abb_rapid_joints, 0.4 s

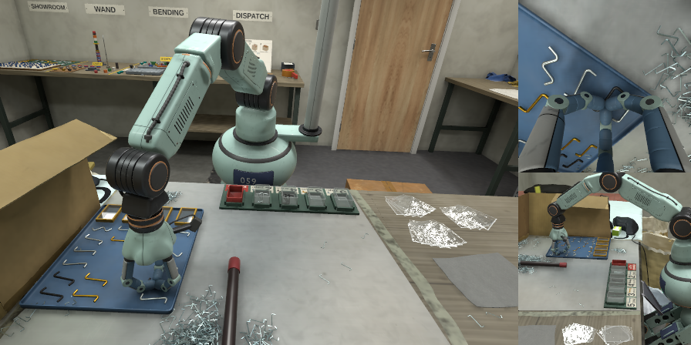R joints 16 47 69 4 54 -22, 574 -177 4, 0 0 -100, 100 7 0, 2, tips 0 -8 133, 7 6 133, -7 6 133. Torso joints 168. Base. Camera 1017 14 488, -89 1 -45, -1 100 4
MoveAbsJ [16.4,47.3,68.6,3.7,53.8,-22.4], vmax, fine, tool0;
g_MoveTo 1.7;
Set_thumb [0.0,-8.4,132.9];
Set_index [6.6,5.8,133.4];
Set_middle [-7.0,6.1,133.3];
Set_torso [167.7];
Set_base [0.0,0.0,0.0];

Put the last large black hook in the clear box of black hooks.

MoveAbsJ [15.8,42.5,73.0,3.5,54.2,-27.6], vmax, fine, tool0;
g_MoveTo 0.0;
Set_thumb [0.0,-2.2,129.4];
Set_index [-0.4,-0.3,127.4];
Set_middle [-0.5,0.4,127.4];
